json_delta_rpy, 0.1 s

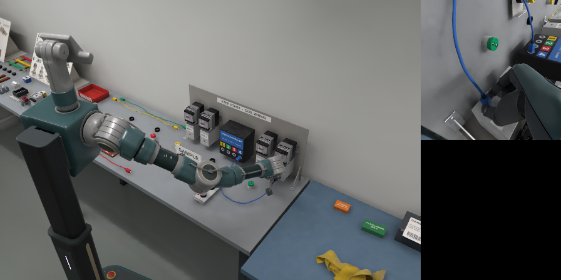R 542 -613 73, 64 -38 -67, 19 92 -34, 2, tips 15 34 124, 16 57 125, 7 45 63, -10 43 55, -22 42 51. Base. Camera -727 -905 1255, 72 35 -61, 42 -91 -2

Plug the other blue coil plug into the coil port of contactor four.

{"arm": {"position": {"x": 0.0, "y": 0.4, "z": -0.1}, "grip": 0.00}}
